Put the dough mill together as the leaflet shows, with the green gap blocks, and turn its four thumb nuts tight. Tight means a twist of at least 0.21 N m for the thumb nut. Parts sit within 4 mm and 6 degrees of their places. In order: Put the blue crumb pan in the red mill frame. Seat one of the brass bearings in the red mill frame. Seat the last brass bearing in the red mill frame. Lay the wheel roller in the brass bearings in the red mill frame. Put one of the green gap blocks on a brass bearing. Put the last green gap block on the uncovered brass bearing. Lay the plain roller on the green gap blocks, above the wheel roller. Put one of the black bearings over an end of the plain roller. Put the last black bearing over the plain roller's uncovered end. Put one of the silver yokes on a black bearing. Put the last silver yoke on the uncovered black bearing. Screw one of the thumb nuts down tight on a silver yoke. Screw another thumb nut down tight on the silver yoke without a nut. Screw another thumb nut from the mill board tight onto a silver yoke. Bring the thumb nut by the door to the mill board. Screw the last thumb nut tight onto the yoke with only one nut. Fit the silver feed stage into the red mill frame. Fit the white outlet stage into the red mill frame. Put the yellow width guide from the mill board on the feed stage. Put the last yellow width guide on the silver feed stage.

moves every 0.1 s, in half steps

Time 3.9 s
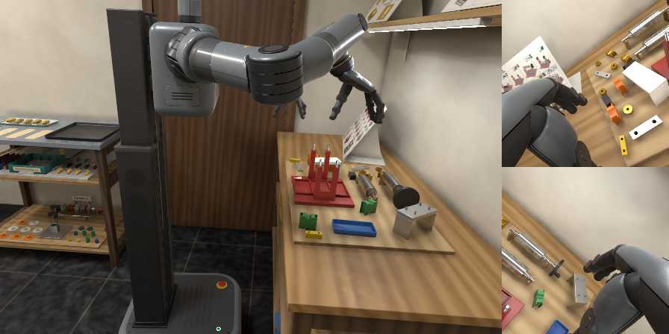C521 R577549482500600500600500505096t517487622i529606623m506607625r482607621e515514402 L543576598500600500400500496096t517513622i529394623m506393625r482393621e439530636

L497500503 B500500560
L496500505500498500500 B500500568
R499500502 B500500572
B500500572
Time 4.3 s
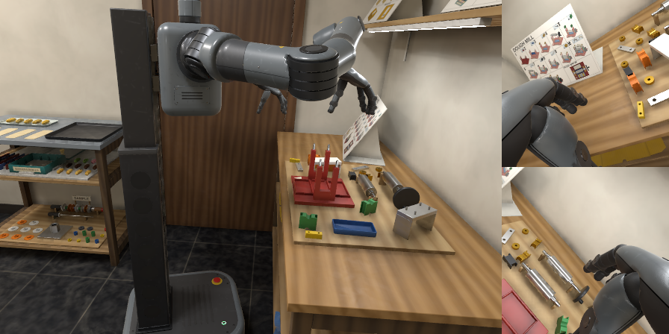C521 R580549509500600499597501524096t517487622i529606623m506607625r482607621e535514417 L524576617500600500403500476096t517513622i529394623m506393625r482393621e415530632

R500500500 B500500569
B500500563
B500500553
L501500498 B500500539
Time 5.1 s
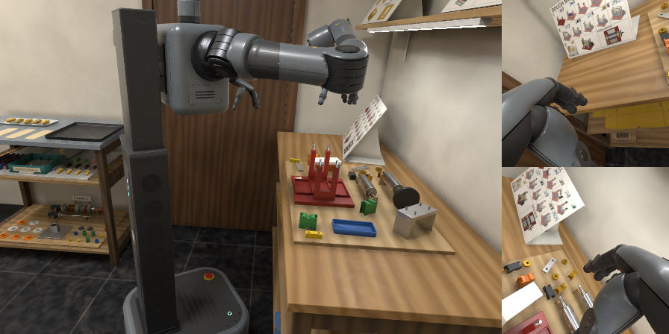C521 R578549541500600499589500545096t517487622i529606623m506607625r482607621e556514442 L499575632501600500411501454096t517513622i529394623m506393625r482393621e390530623

B539500502
B540500503
B531500503
B515500501
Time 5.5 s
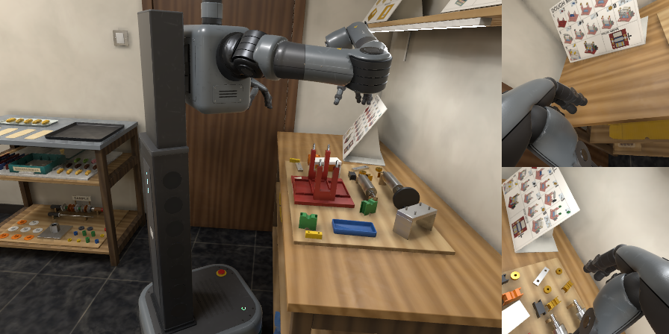C521 R594550550499600499589501546096t517487622i529606623m506607625r482607621e570514449 L515577641500600500411499454096t517513622i529394623m506393625r482393621e403530630

B503500493
B502500480
L496496495 B504500463
R514506501 B505500449
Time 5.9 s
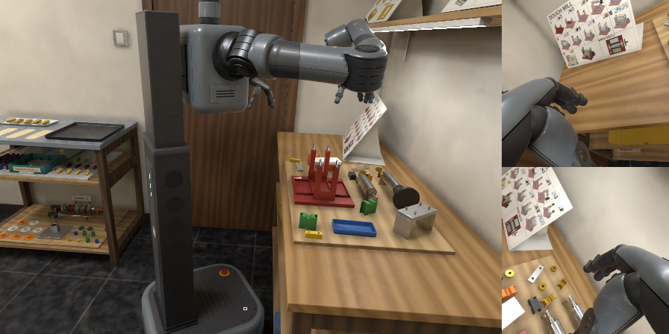C521 R593548542501600499591500541096t517487622i529606623m506607625r482607621e568514444 L519575638501600500409501459096t517513622i529394623m506393625r482393621e410530633

B505500438
R502502497 L504500498 B506500431
B506499427
B506499425
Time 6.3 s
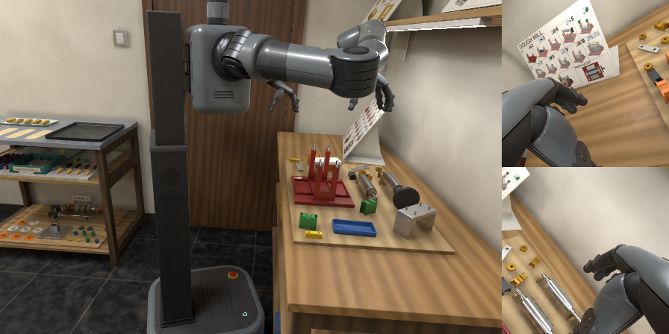C521 R599549517500600499597501523096t517487622i529606623m506607625r482607621e553514426 L545576625500600500403500477096t517513622i529394623m506393625r482393621e436530642

R500500500500502500500 L500500500 B506499426
B507499431
R502500501500500500500 B506499439
B505500449
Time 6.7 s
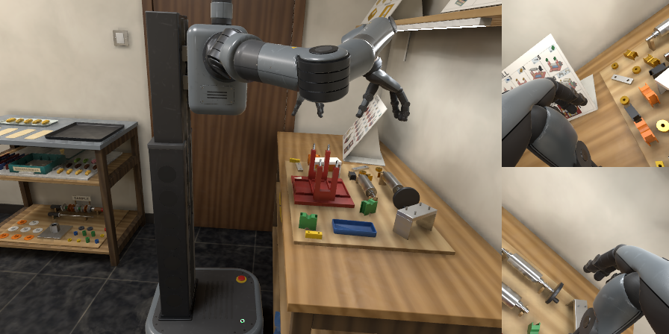C521 R599549489499600500600501502096t517487622i529606623m506607625r482607621e534514410 L568576606500600500400500498096t517513622i529394623m506393625r482393621e464530646

R496498501 B504500462
R497498504 B502500476
L499500504 B501500490
R501500504 L497500506
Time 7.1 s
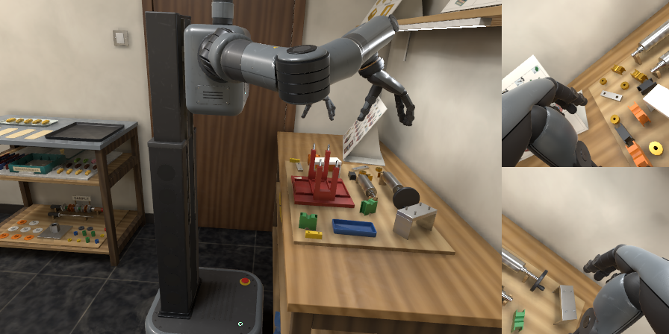C521 R596549478500600500600500493096t517487622i529606623m506607625r482607621e526514404 L575576597500600500400500506096t517513622i529394623m506393625r482393621e475530645

L498500504
hold
hold
E501502
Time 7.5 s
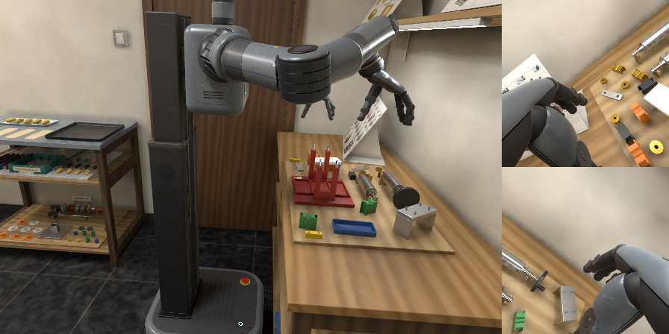C521 R597549479500600500600500494096t517487622i529606623m506607625r482607621e527514405 L575576598500600500400500506096t517513622i529394623m506393625r482393621e475530645

L500500500 E509512
E520527
E526533
E520526
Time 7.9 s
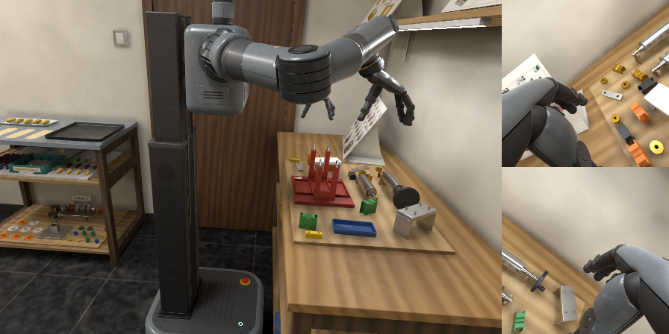C521 R597549479500600500600500494096t517487622i529606623m506607625r482607621e527514405 L575576598500600500400500506096t517513622i529394623m506393625r482393621e475530645

hold
hold
hold
hold
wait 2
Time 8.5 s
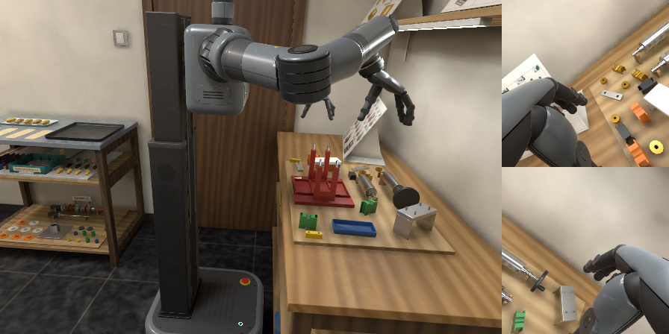C521 R597549479500600500600500494096t517487622i529606623m506607625r482607621e527514405 L575576598500600500400500506096t517513622i529394623m506393625r482393621e475530645

R489504493 L500482500
R477510483 L500462500
R460518468 L498438498
R446524459 L497424497
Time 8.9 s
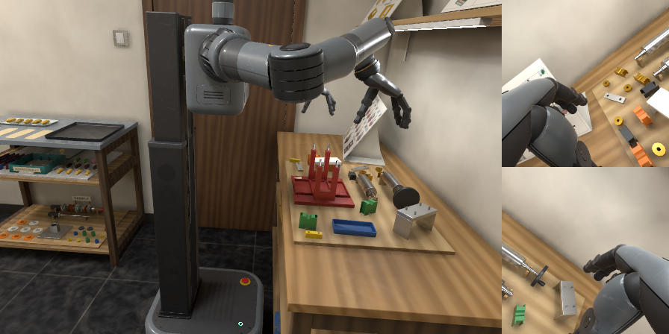C521 R592551476500600499600500494096t517487622i529606623m506607625r482607621e521513401 L575568598500600500400500506096t517513622i529394623m506393625r482393621e475528646

R439528453 L497432497
R440528456 L498452498
R454522467 L500476500
R472514479
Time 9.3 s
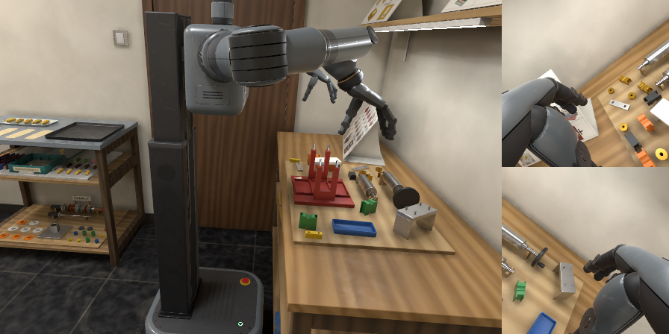C521 R580557467500600500600500494096t517487622i529606623m506607625r482607621e504505395 L575558598500600500400500506096t517513622i529394623m506393625r482393621e477526647

R488506489
R497502497
hold
hold
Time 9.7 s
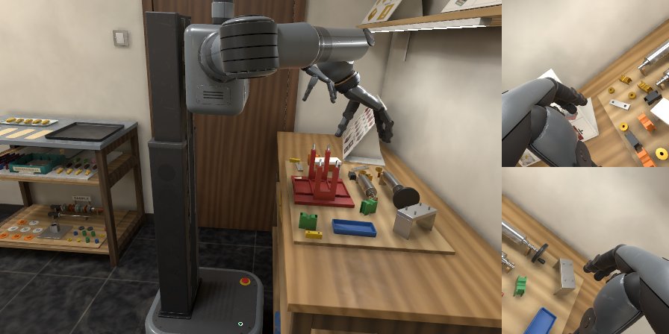C521 R578558465500600500600500494096t517487622i529606623m506607625r482607621e502503394 L575558598500600500400500506096t517513622i529394623m506393625r482393621e477526647

hold
L501498496498500500500
L500498490494502501500
L499500479489502502500e500498502
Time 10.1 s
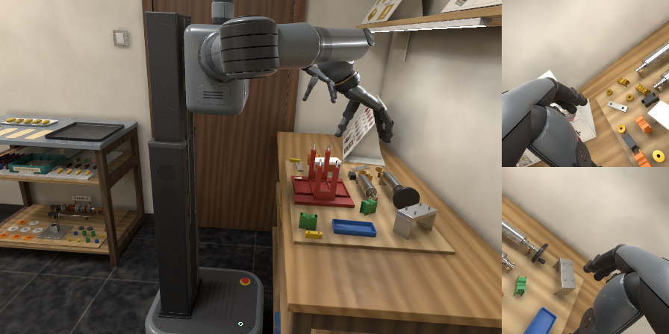C521 R578558465499600500600501494096t517487622i529606623m506607625r482607621e502504394 L575557596500600497400500506096t517513622i529394623m506393625r482393621e478526647

L497500469483502502500e500496502
L495496458477504503500e502492502
L493492449470504504500e504490501
L493488441464502506500e503490503
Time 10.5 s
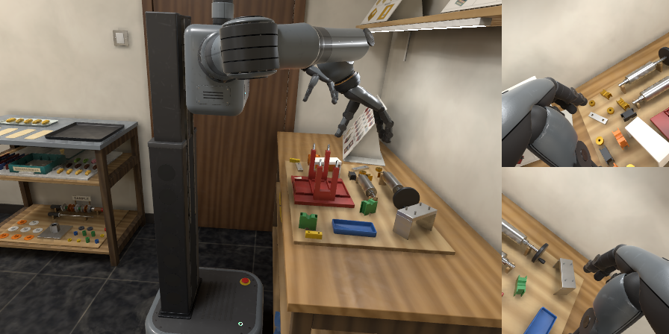C521 R578558465499600500600501494096t517487622i529606623m506607625r482607621e502504394 L574556586497598479400499509096t517513622i529394623m506393625r482393621e478524647

L492484435457500507500e504490501
L493476433453496510500e506488501
L495468431446494512500e503484503
L499460432441490515500e508484502
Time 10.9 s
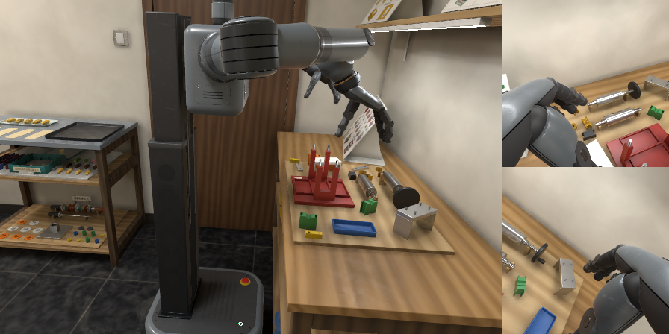C521 R578558465499600499600501494096t517487622i529606623m506607625r482607621e502504394 L572550570491583445400494507096t517513622i529394623m506393625r482393621e479521648

L506452440436484518500e506486501
L516446448433478522500e508486502
L527444461431472525500e508482502
L540442478429466531500e505482503
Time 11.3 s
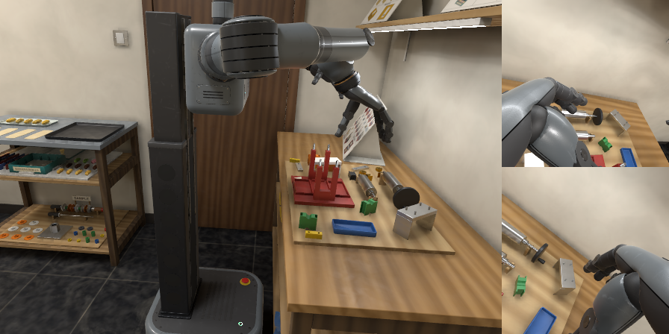C521 R578558465499600500600501494096t517487622i529606623m506607625r482607621e502503394 L577537559493546411403478496096t517513622i529394623m506393625r482393621e482517648

L553448500428458535500e506484501
L567460519428452539500e510480502
L575474540429446541500e508486502
L572492553427440543500e498508500
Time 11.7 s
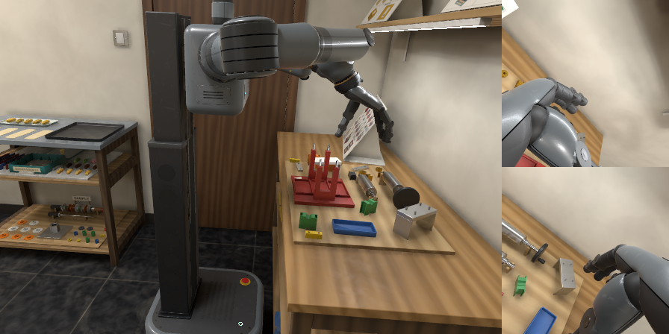C521 R578558465499600500600501494096t517487622i529606623m506607625r482607621e502504394 L592528564521497402418445484096t517513622i529394623m506393625r482393621e484513648

L558508560423438542500e482534498
L539536562422436544500e477556495
L522572556426436553500e469568491
L506600546432440563500e473568486
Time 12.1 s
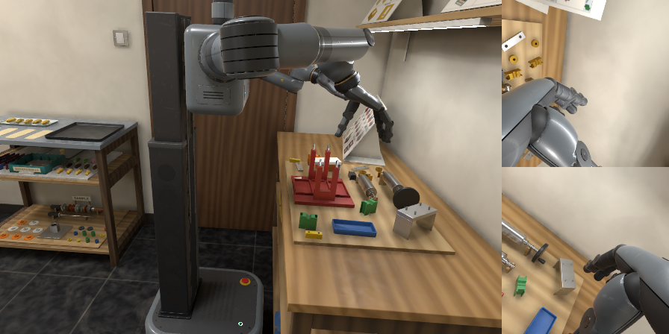C521 R578558466499600499600500494096t517487622i529606623m506607625r482607621e502504394 L601537578568466435450413493096t517513622i529394623m506393625r482393621e479523647

L497620540436444574500e479562485
L511600560432438575500e497552487
L527568586427430569500e516536491
L529548599425424567500e528524496
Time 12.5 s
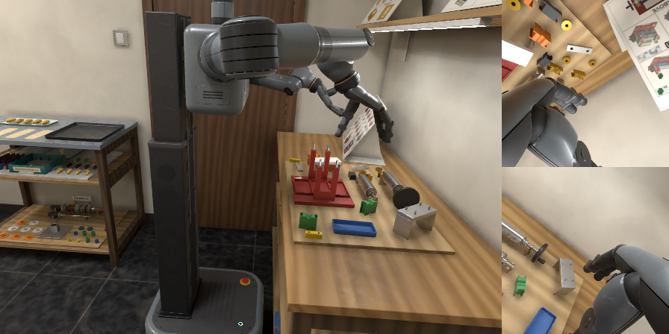C521 R578558465499600500600500494096t517487622i529606623m506607625r482607621e502503394 L606557594599491489495405531096t517513622i529394623m506393625r482393621e478534645

L515542588426424565500e533518497
L496538563428430564500e531518497
L479532538432436563500e532518495
L465524517437442561500e532516495
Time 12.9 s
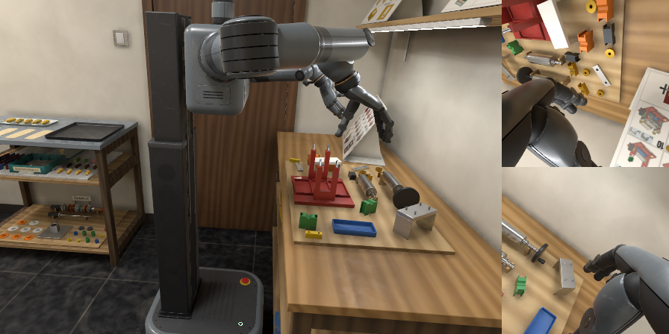C521 R578558465499600499600500494096t517487622i529606623m506607625r482607621e502503394 L603566608586542529506435576096t517513622i529394623m506393625r482393621e484538644

L459516499443448559500e532514495
L454508485448454558500e532512495
L450498476454462557500e532510495
L449488472461468553500e528508496
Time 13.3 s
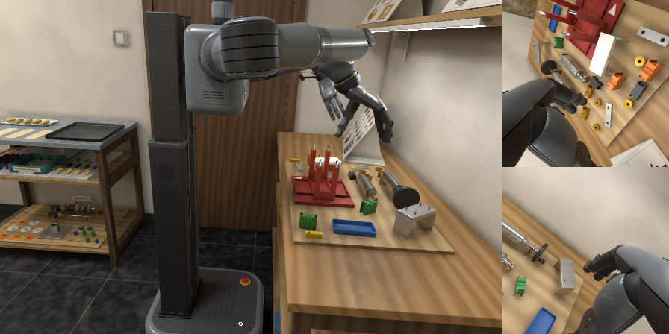C521 R578558465499600500600501494096t517487622i529606623m506607625r482607621e502504394 L592569604549583528500468595096t517513622i529394623m506393625r482393621e490541642

L449480470467474548500e526506496
L451476470471480545500e522508495
L456474476474482541500e520508494
L465474484476482533500e513508495
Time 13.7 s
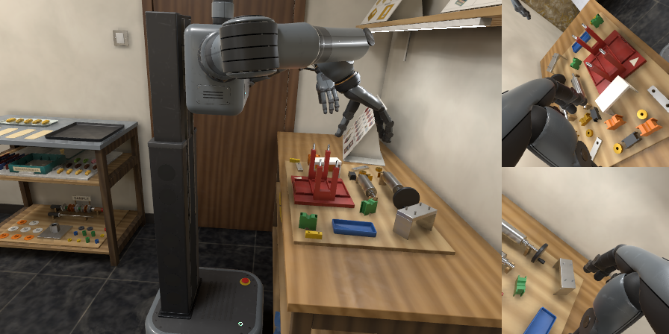C521 R578558465499600500600501494096t517487622i529606623m506607625r482607621e502503394 L580564598517598514491487599096t517513622i529394623m506393625r482393621e495543641

L472478487477482528500e505510495
L479482493481484522500e501510494
L486486497484486515500e497510495
L490490498490490510500e497508497
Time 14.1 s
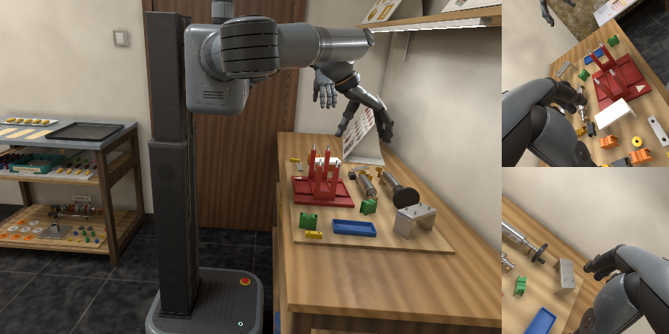C521 R578558465499600500600501494096t517487622i529606623m506607625r482607621e502503394 L576561596502600502481499598096t517513622i529394623m506393625r482393621e495545640

L494494499494494507500
hold
hold
hold
R498500502502500500500
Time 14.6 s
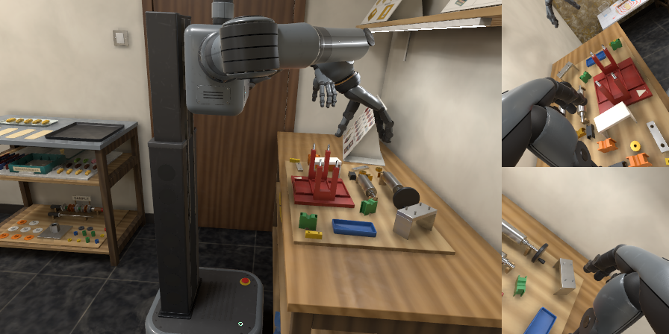C521 R578558465499600500600501494096t517487622i529606623m506607625r482607621e502504394 L575560596500600500480500598096t517513622i529394623m506393625r482393621e495546640

R494502507503500503500
R489506514509500504500
R484510523515500507500
R478512532520500511500e498496500
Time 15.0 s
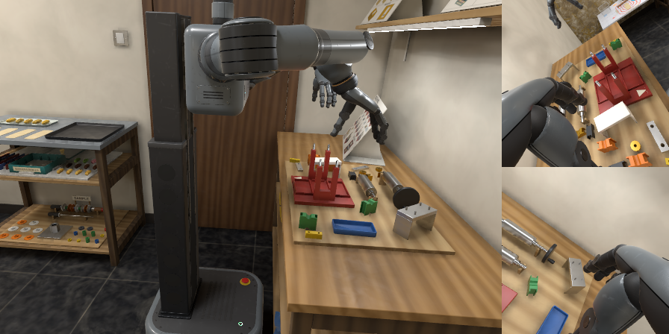C521 R575559470495600508600505494096t517487622i529606623m506607625r482607621e501504394 L575560596500600500480500598096t517513622i529394623m506393625r482393621e495546640

R471514538524500514500e496492499
R467512546529502517500e496492499
R461510553536504521500e492496498
R458504556542508524500e492496500
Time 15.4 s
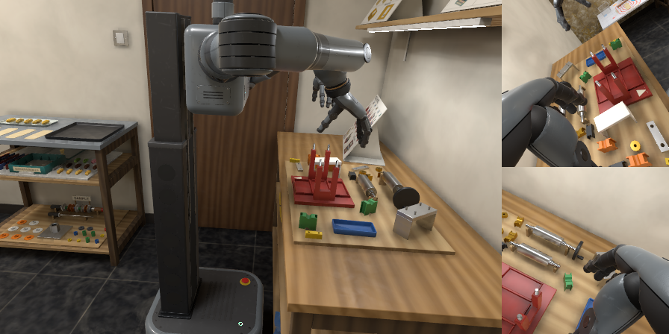C521 R567562481483593531598520495096t517487622i529606623m506607625r482607621e501503394 L575560596500600500480500598096t517513622i529394623m506393625r482393621e495546640

R458498560545510527500e489494495
R459490562551516528500e490496500
R465480564554522531500e490494500
R474472560557528536500e488492497
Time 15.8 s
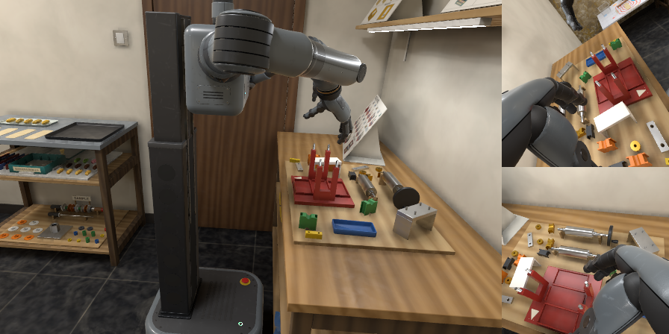C521 R559558495471570565590543494096t517487622i529606623m506607625r482607621e499502394 L575560596500600500480500598096t517513622i529394623m506393625r482393621e495546640

R486462554561534539500e488492499
R502458544562544541500e489492502
R520456529562552545500e488494499
R538458513561560547500e486494499
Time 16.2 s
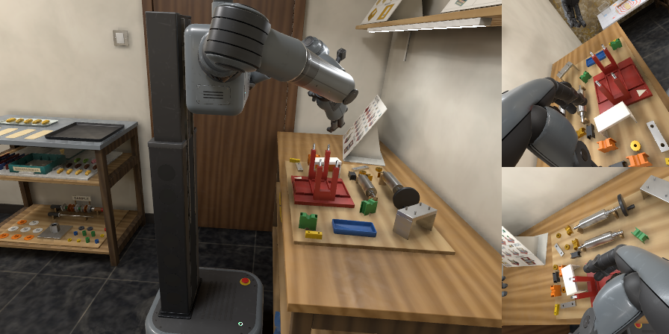C521 R561547505485525596569572492096t517487622i529606623m506607625r482607621e497500394 L575560596500600500480500598096t517513622i529394623m506393625r482393621e495546640

R558468491561568549500e484492498
R574480466558574550500e482492498
R581486449554576551500e486492499
R585478443550570548500e494496501
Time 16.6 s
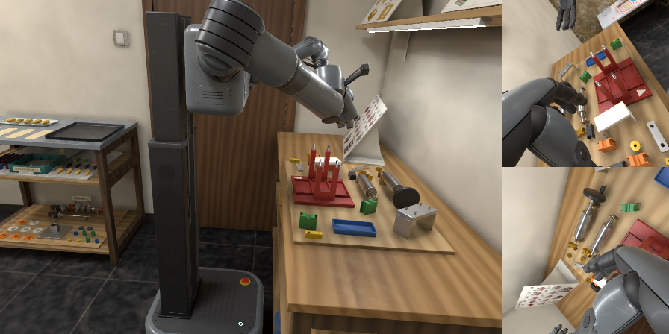C521 R579541497536489593534594498096t517487622i529606623m506607625r482607621e494498394 L575560596500600500480500598096t517513622i529394623m506393625r482393621e495546640

R582462447549560544500e496496499
R578454448550554540500
R572456447550552540500
R566466443552550543500
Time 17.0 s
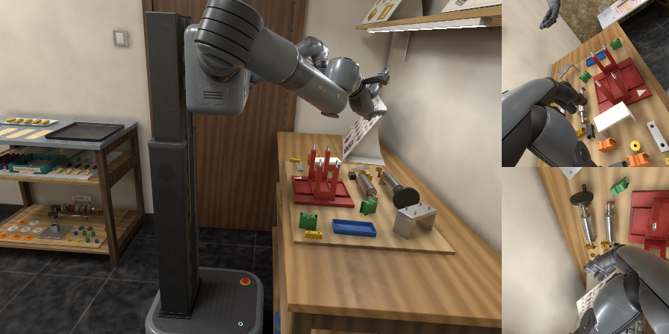C521 R597532484574477563508596526096t517487622i529606623m506607625r482607621e493498394 L575560596500600500480500598096t517513622i529394623m506393625r482393621e495546640

R560476442551548545500
R552486442551548545500e498500498
R542496444551546547500e498506500
R529512447550544548500e498504500
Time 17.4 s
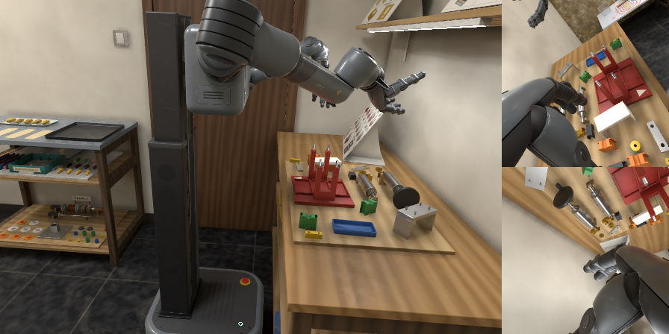C521 R608531470596489526492579561096t517487622i529606623m506607625r482607621e493497394 L575560596500600500480500598096t517513622i529394623m506393625r482393621e495546640

R521514453549542548500e502500500
R513522460548540550500e502498500
R503530468546538551500e502498500
R493536466542536551500e498496502
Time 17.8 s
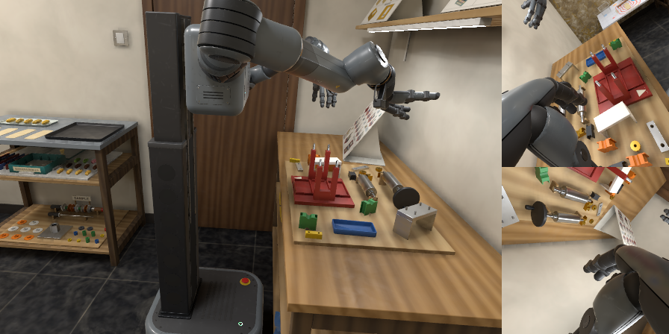C521 R610537461598522499490550586096t517487622i529606623m506607625r482607621e493497394 L575560596500600500480500598096t517513622i529394623m506393625r482393621e495546640

R484546453531536552500
R475556441523536552500
R467558439517536551500
R459554447517532551500
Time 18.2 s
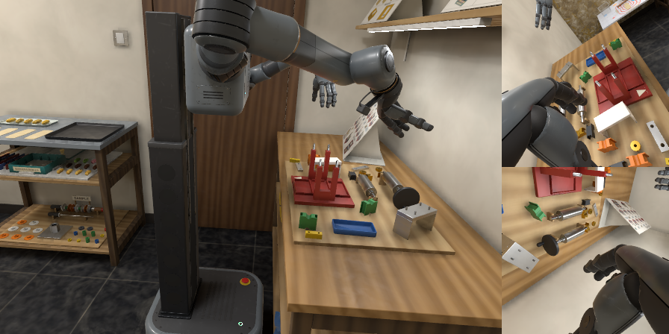C521 R603550448579558481500532595096t517487622i529606623m506607625r482607621e491493395 L575560596500600500480500598096t517513622i529394623m506393625r482393621e495546640

R450546458517530549500
R446540469520528548500
R442534476520528548500
R442526485520526546500
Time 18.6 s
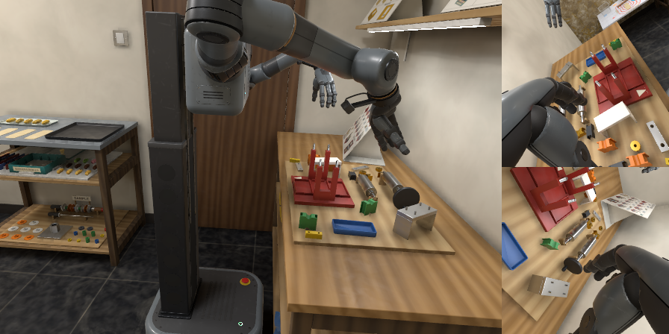C521 R590559442550584478511519598096t517487622i529606623m506607625r482607621e488489395 L575560596500600500480500598096t517513622i529394623m506393625r482393621e495546640

R444518493521522542500
R447512500522520538500
R450506505521518535500
R455500508518516531500
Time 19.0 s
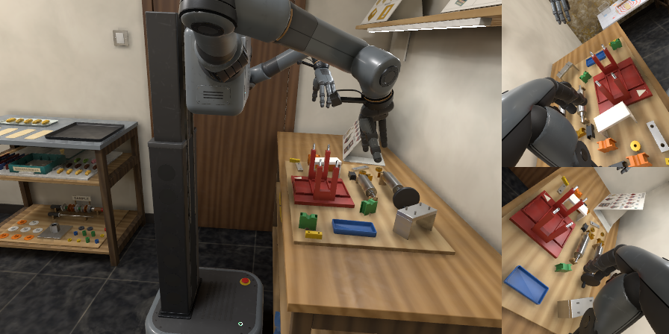C521 R578562442523596487521508597096t517487622i529606623m506607625r482607621e486486396 L575560596500600500480500598096t517513622i529394623m506393625r482393621e495546640

R461496510517514526500
R465496510515512524500
R469496509514508522500
R475494509511506517500
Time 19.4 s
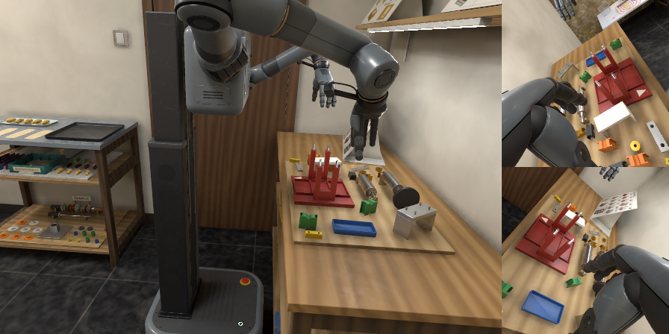C521 R570561445506600496528502596096t517487622i529606623m506607625r482607621e484484397 L575560596500600500480500598096t517513622i529394623m506393625r482393621e495546640

R482494506509506512500
R487496505506504510500
R493498503505502507500
R498498502
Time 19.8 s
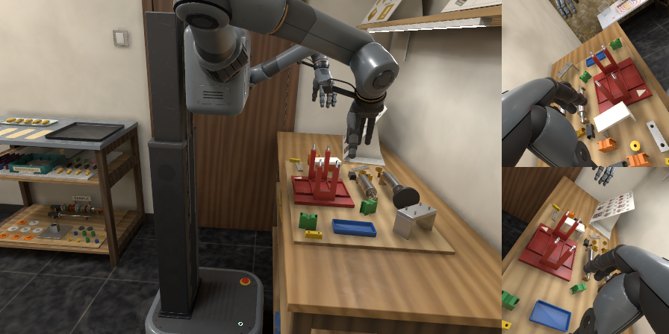C521 R567560446500600500531500595096t517487622i529606623m506607625r482607621e483484397 L575560596500600500480500598096t517513622i529394623m506393625r482393621e495546640

hold
hold
R503518505t500501500i500499500m500499500r500499500
R508538510500496500500t500506502i499494501m500493500r501493500
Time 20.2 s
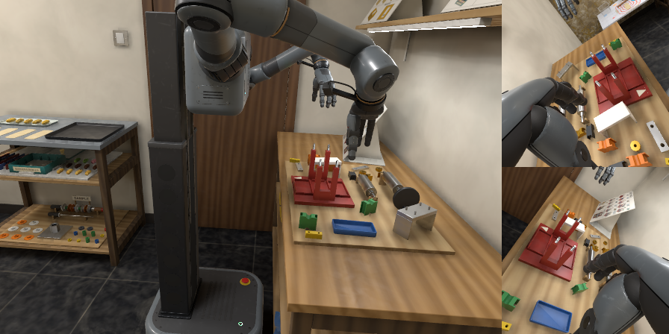C521 R568563447500600500530500595096t517488622i529605624m506606625r482606621e484485397 L575560596500600500480500598096t517513622i529394623m506393625r482393621e495546640

R517566516500492500500t500511502i499492501m500488500r501488500
R524590522500490498500i499493501m500489500
R527610527500490498500t500506500i499494500m500495500r500495500e556582486
R528616529498488500500t500501500i500498500m500499500r500498500e563590494
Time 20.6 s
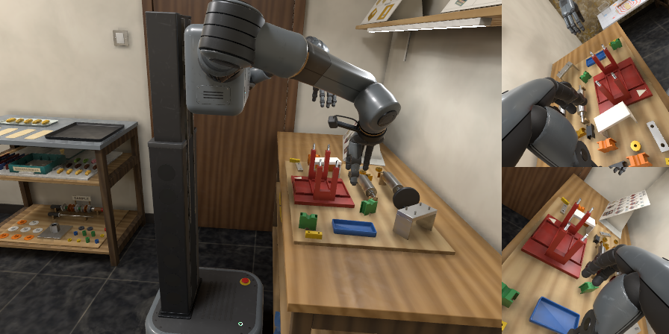C521 R573583451500600500523500597080t517499624i528595625m506595625r483595621e494499394 L575560596500600500480500598096t517513622i529394623m506393625r482393621e495546640

R530618531498488500500t500506501i500496501m500498500e563594502
R530620531498488498500t500501500i500499500m500499500e557594511
R526614529500488498500t500505500i500496500m500498500e551586518
R523602526500490498500t500511500i500493500m500497500e546574523
